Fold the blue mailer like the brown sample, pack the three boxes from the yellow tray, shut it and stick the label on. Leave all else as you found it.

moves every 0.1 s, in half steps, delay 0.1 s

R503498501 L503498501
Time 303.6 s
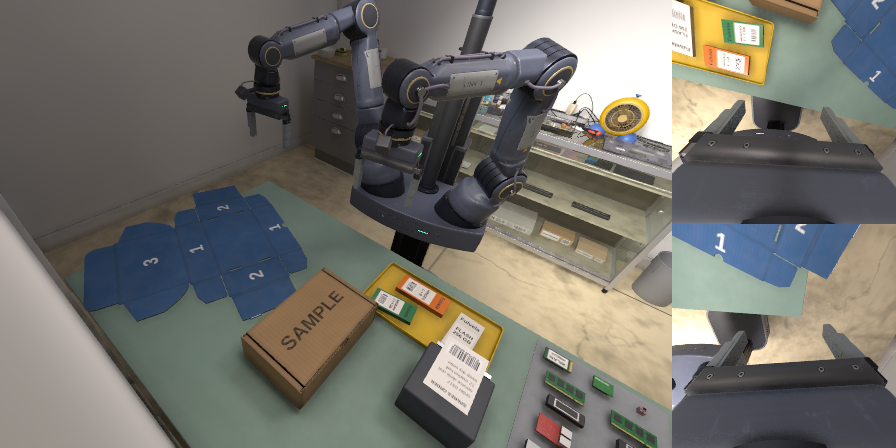C539 R458601467500600500412500548110e518524514 L533592392500600500413500548110e606527420

R503494501 L503494501
R503484501e500486500 L503484501e500486500
R503470501e500470500 L503470501e500470500
R503456501e500458500 L503456501e500458500
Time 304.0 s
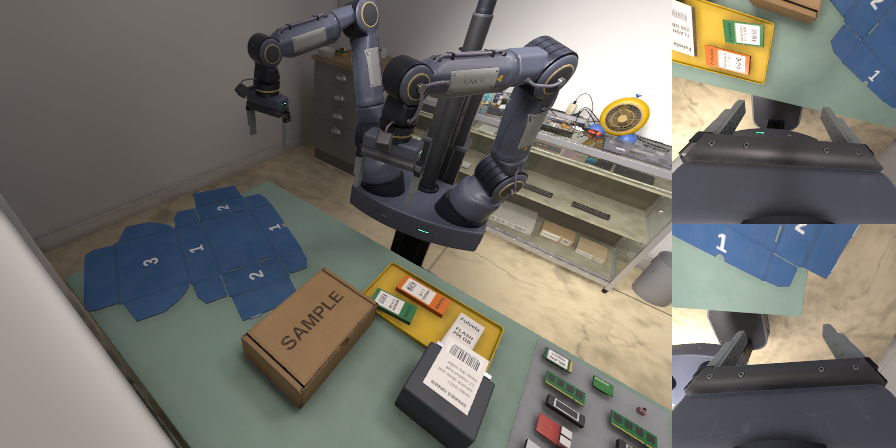C539 R458598467500600500412500548110e518521514 L533589392500600500413500548110e606525420

R503446501e500456500 L503446501e500456500
R503444501e501456502 L503446501e500456500
R503452501e500456500 L503454501e500456500
R502454499e499456498 L503456501e500456500
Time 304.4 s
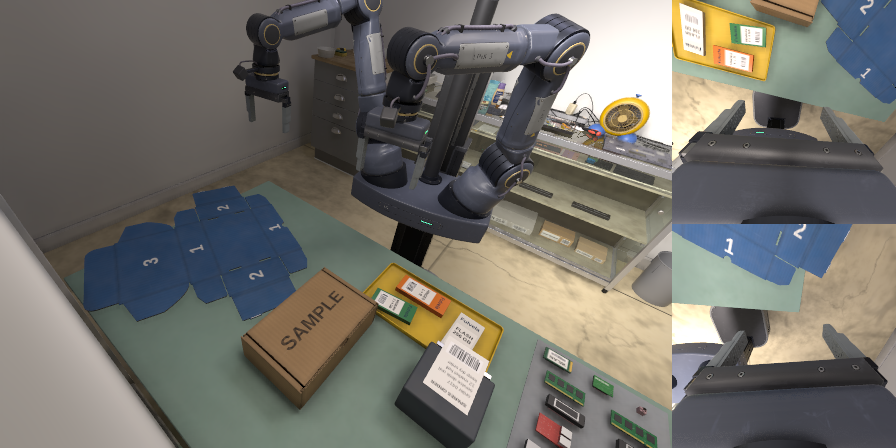C539 R458588467500600500412500548110e518512514 L533579392500600500413500548110e606515420

R502454499e499454498 L503454501e500456500
R503456501e500456500 L504456500e500456500
R503456501e500456500 L503456501e500458500
R503454501e500456500 L503456501e500458500
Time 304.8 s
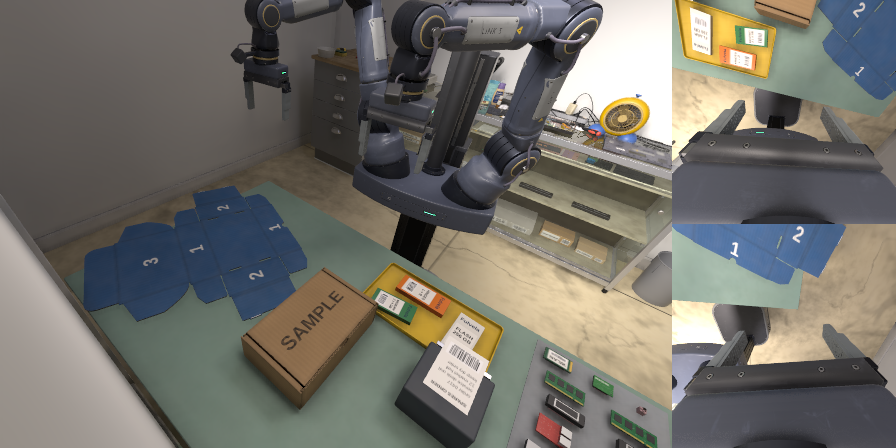C539 R458578467500600500412500548110e518503514 L533569392500600500413500549110e606506420

R503456501e500456500 L503456501e500458500
R503456501e500456500 L504456500e500456500
R504462500e499456498 L503462501e499456498
R504474500e498462496 L503474501e499462498
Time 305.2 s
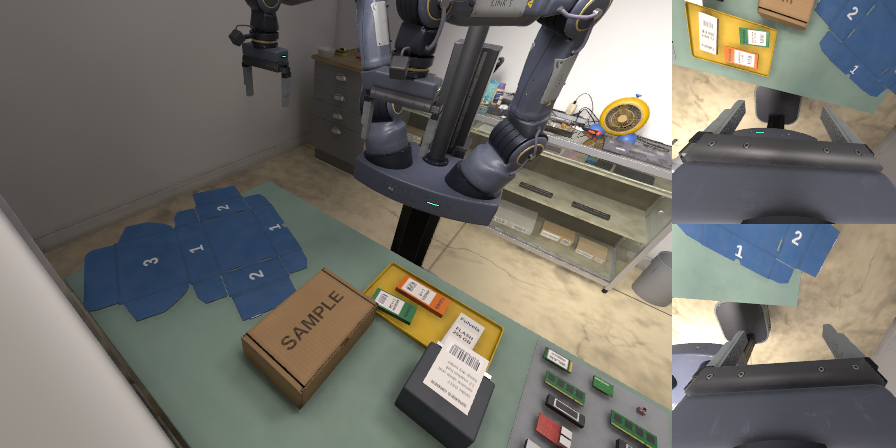C539 R458570467500600500412500548110e518494514 L533561392500600500413500549110e606497420

R503488501
hold
hold
hold
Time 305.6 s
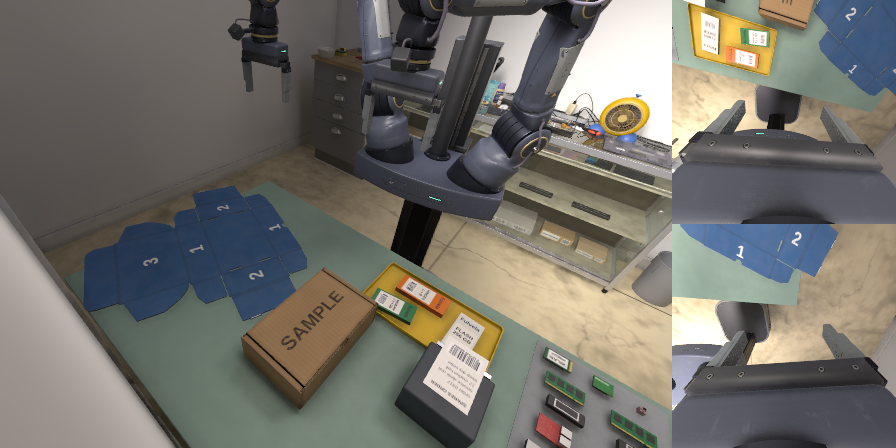C539 R458569467500600500412500548110e518491514 L533560392500600500413500548110e606495420

hold
B500499500
B500492497
B500480493
B501466489
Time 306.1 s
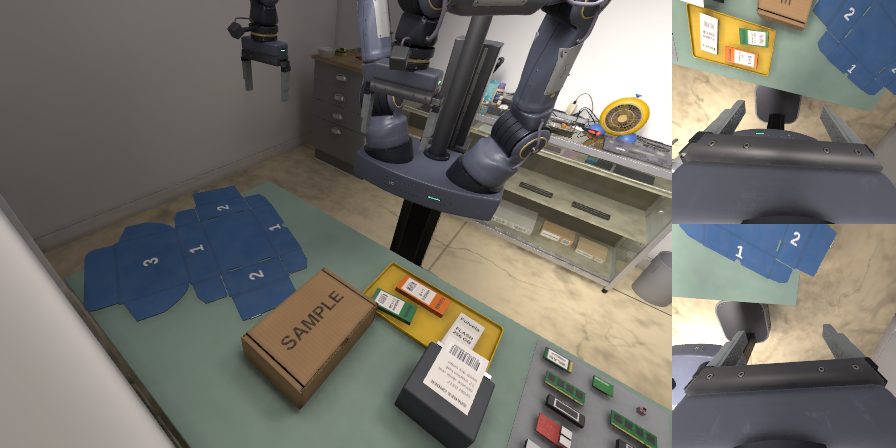C539 R456568469500600500413500549110e515491516 L530559394500600501413499549110e602495422

B501453485
B501444482
B500438480
R502498504 B500437479
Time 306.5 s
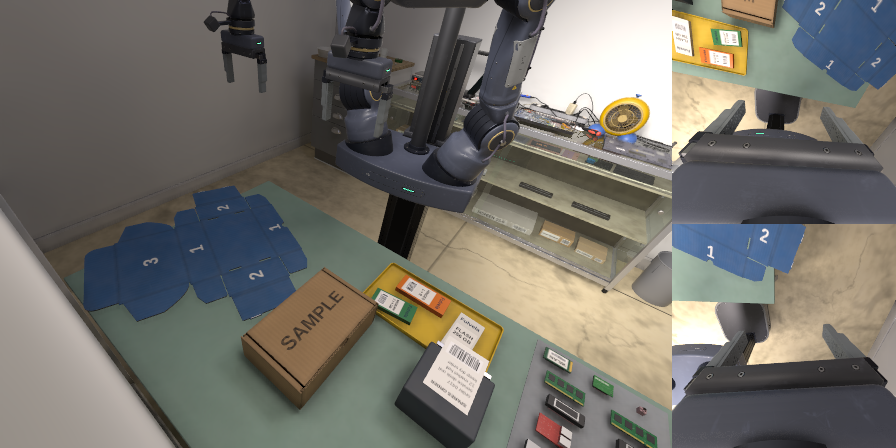C539 R432569490500600500416500554110e497491531 L501560410500600500416500554110e579495432

B500437479
B501440480
B501446482
B501457485
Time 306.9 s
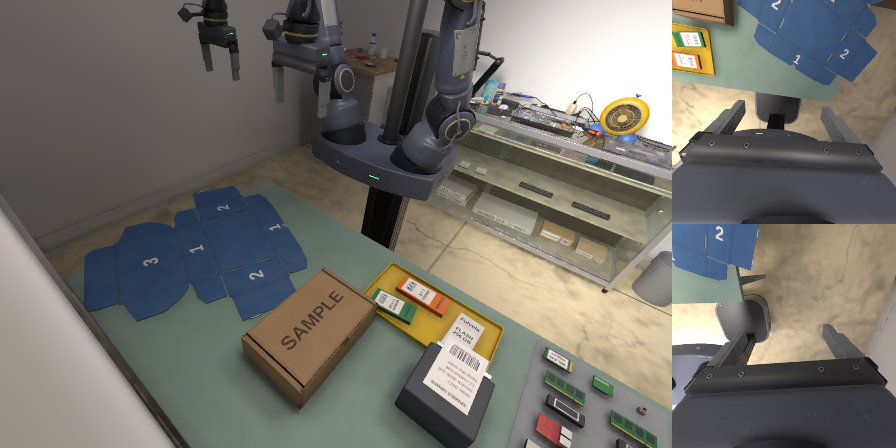C539 R413569508500600500419500558110e479491548 L478560426500600500419500558110e555495445

B500468489
B500484495
hold
hold
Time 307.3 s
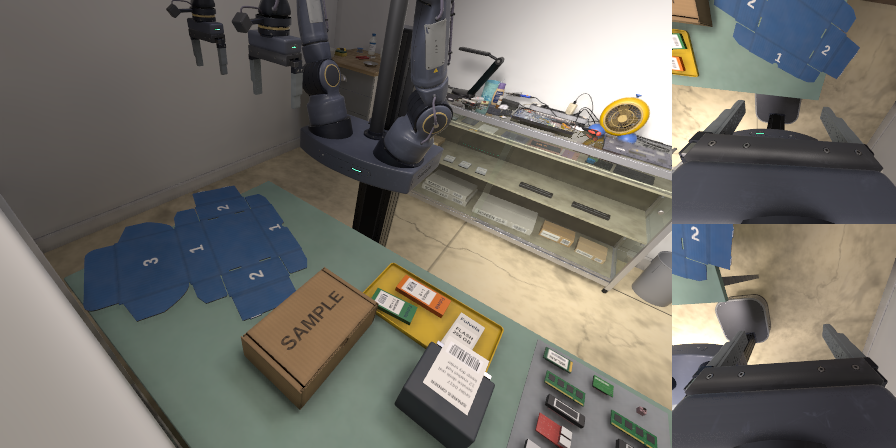C539 R407568516500600500420500560110e472491555 L470559432500600500420500560110e547494450

hold
hold
hold
hold
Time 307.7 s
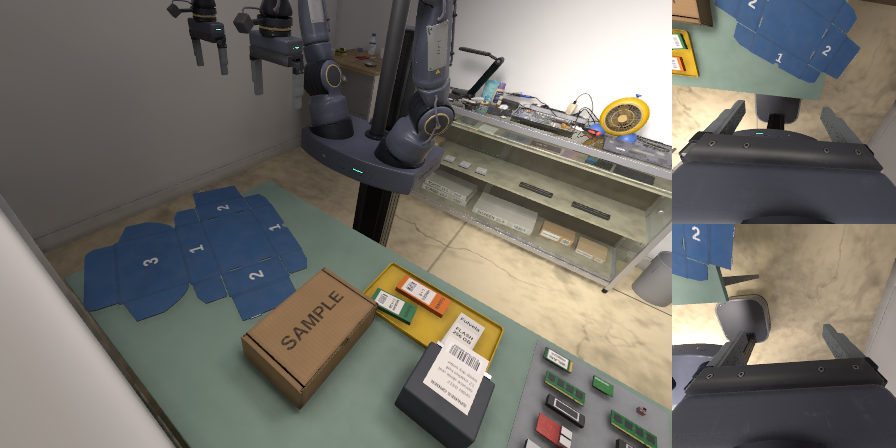C539 R407568515500600500420500560110e472491554 L470560432500600500420500560110e546495450

hold
hold
R505504491500502500460 L500508496500502500460
R507514477500504500460 L497520488500504500460
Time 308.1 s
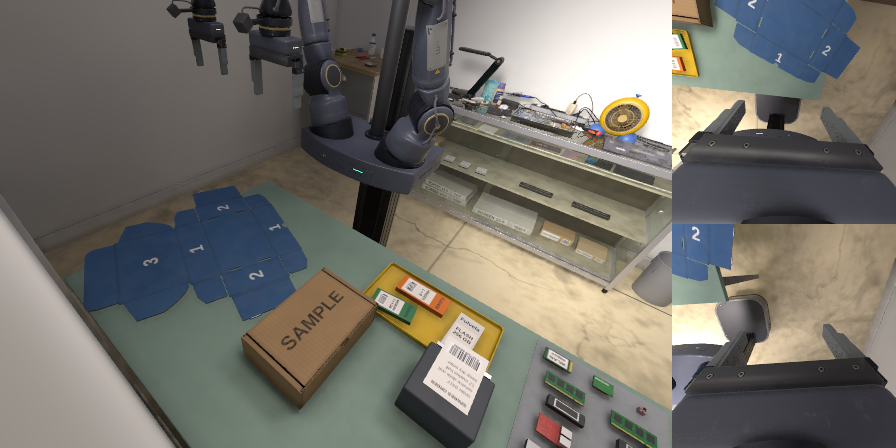C539 R407569515500600500420500560110e472491554 L470560431500600500420500560110e546495449

R510530449499506498460 L493538475501506502460
R515542425497508499460 L490552463502510504460
R519550410497510499460 L487566456503512503460
R522552407497512499470 L484570455503512501500
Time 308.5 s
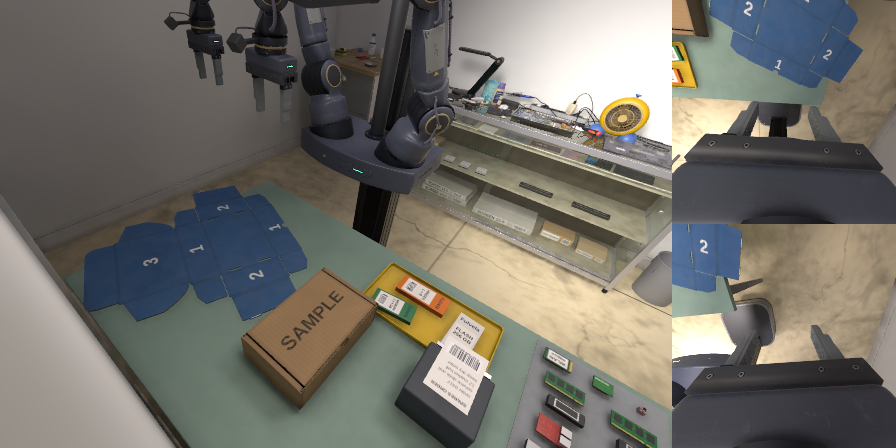C539 R409577501501600499424501564070e466492547 L467571424499600502424498565057e542498445

R519554406497512499500 L484570455501512502500
R519554406497512499500 L484570455502514504500
R520556403497512499500 L483572453502514504500
R520554403497512499500 L483572453502514504500
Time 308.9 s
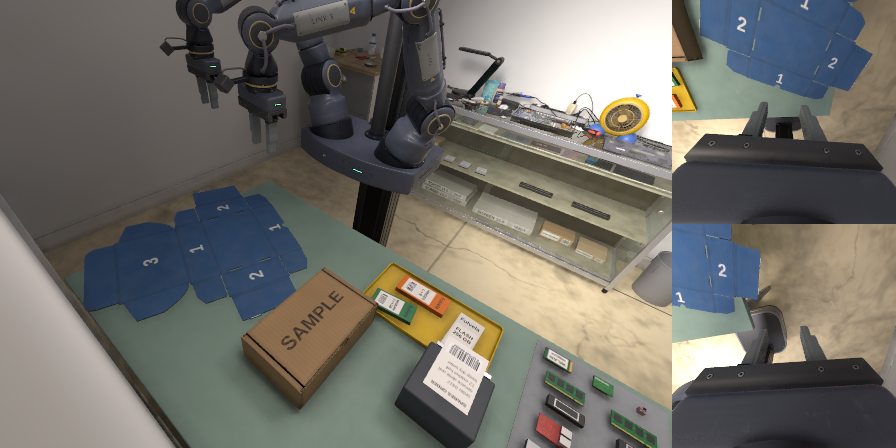C539 R413589481502600498430503571046e458494534 L463586415498600504431496572046e535505438

R519554406497512499500 L483570453501514502500
R520554408497512499500 L485570452501512502500
R519556406497512499500 L483572453502512504500
R519556406497512499500 L484572455502514504500
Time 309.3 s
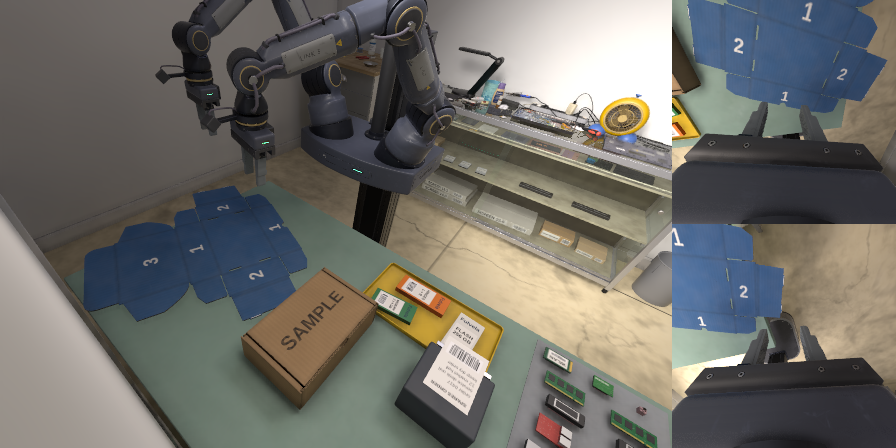C539 R416601461503600497436505577046e451499518 L459601405497600505438494578046e529514430

R519554406496512500500 L484570455502514504500
R517552407496512500500 L484570455502512504500
R519554406497512497500 L484574455502512504500
R518558404497512497500 L486576460501512502500
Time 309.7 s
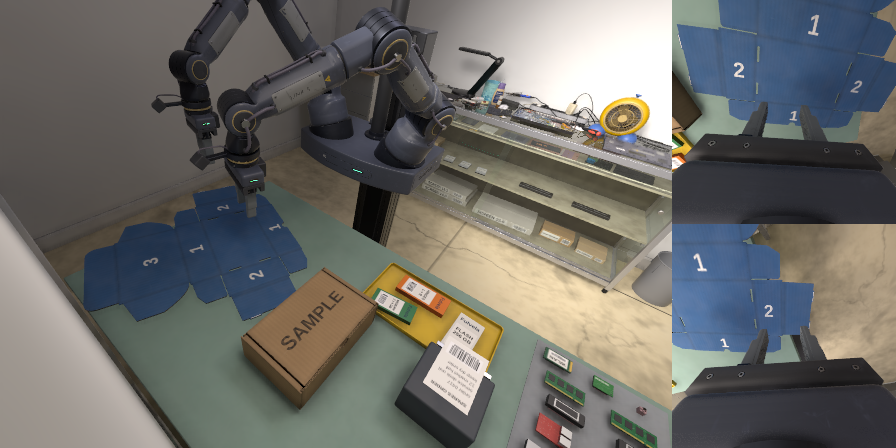C539 R419613441504600494443507582046e448508500 L455616395496600507446492584046e523527423

R517560411497512499500 L489574472501510502500
R517566422497510499500 L494570483
R510574449498506501500 L499568494
R506582473 L502570499
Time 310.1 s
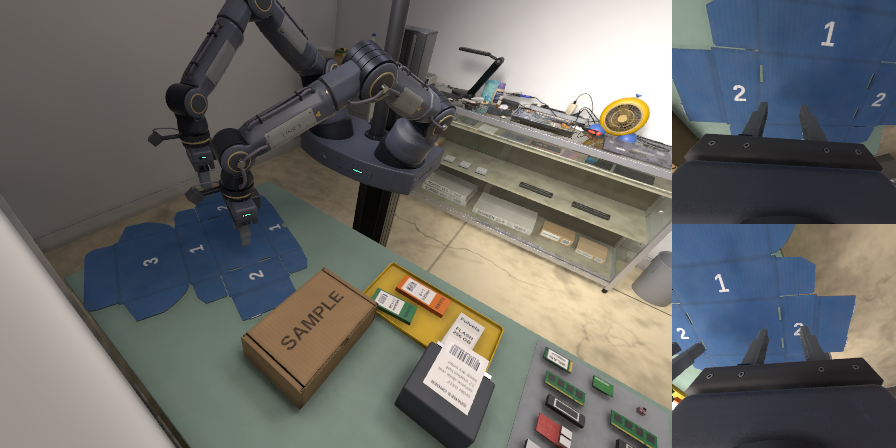C539 R422627425505600493449508586046e447520485 L454632390495600508450491586046e519539419

R501580493 L501560502
R501574502 L501548502
R502554504 L503532501
R503530501 L503520501
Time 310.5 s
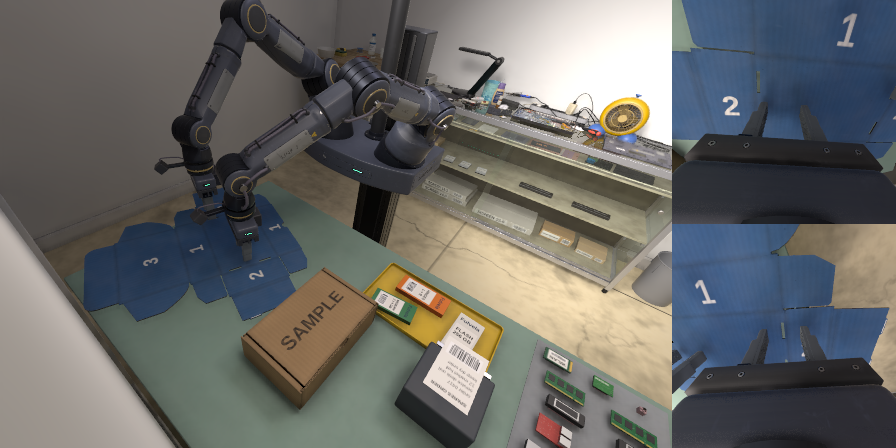C539 R422643424504600493449508586046e444529479 L454643390495600508450491586046e517545418

R501512502 L503508501
hold
hold
R506502508499496498500 L513504514502496499500
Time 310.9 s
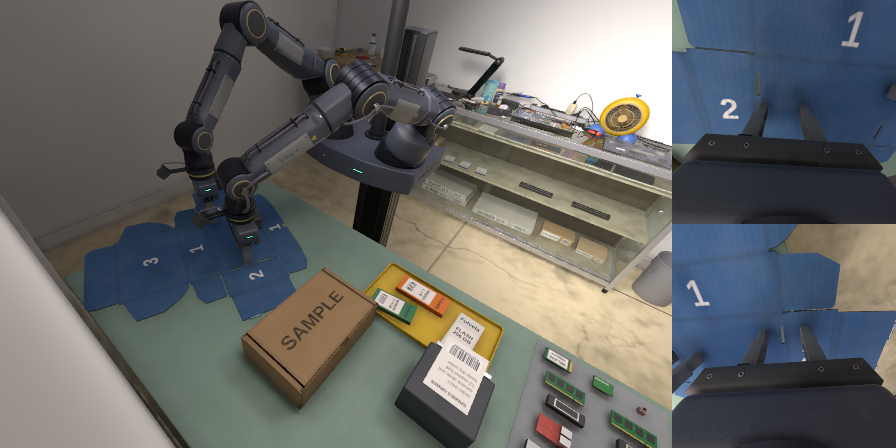C539 R422644424504600493449508586046e444530479 L454644390495600507450491586046e516545418

R510502513499490498500 L525504526502490499500
R518504520500484500500 L539506542502484499500
R522504525500480500500 L545506550502480499500
R528504529500476500500 L552506558502476499500
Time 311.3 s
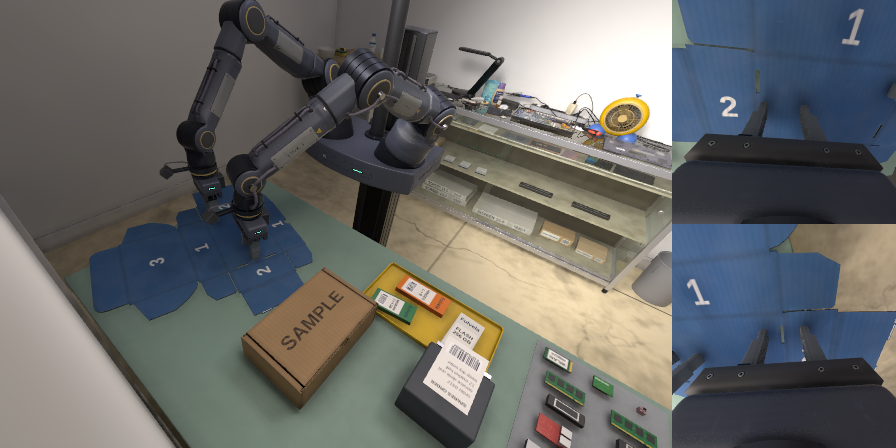C539 R425643427505600493440508579046e444528481 L460643398494600506440492580046e519537419

R529504531499476498500 L554506561502474499500
R532504532501476497500 L556506565504474500500
R531504530501476497500 L556506565504474500500
R537504523499476498500 L555506554504476500500
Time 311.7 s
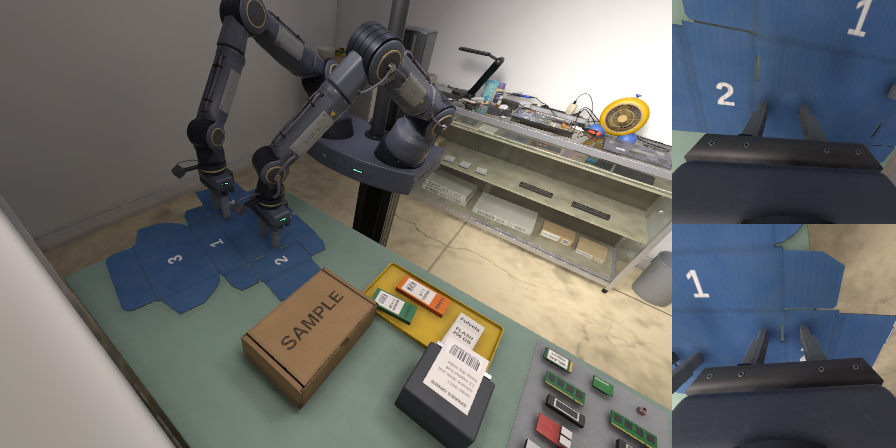C539 R430643432506600494428508569046e444525483 L469643408493600505428491569046e522526424

R540504515499478498500 L556506545502480499500
R546504504501484497500 L554506526502484499500
R544504491501490497500 L550506508504488500500
R543504483 L545506493
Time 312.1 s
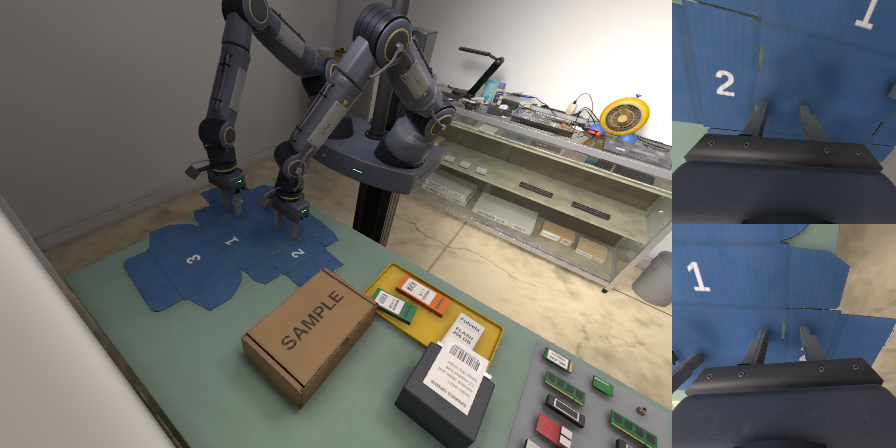C539 R437643433506600495421508560046e446523483 L479643413493600505421491561046e525521427

R538504478 L538506483
R531504482 L529506482
R524504485 L522506486
L514506492500500500500
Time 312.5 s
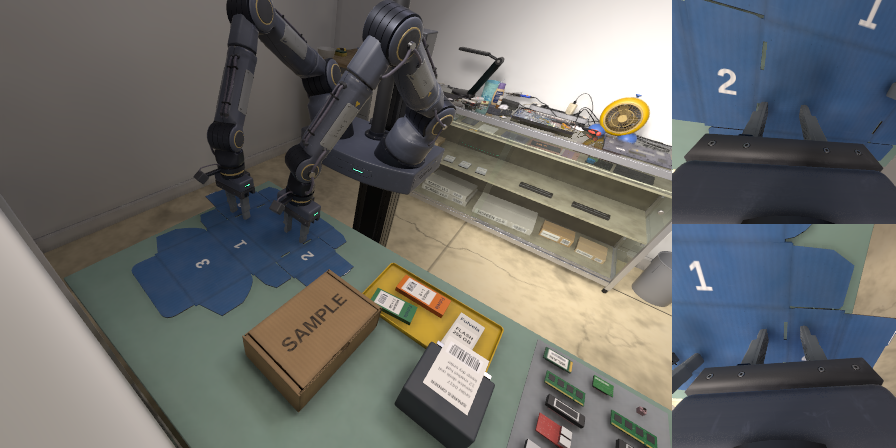C539 R442644429506600495420508560046e449524480 L484643411493600505420491560045e529520424

hold
R506504499
hold
R504502500 L504502498
R504490500 L502488490
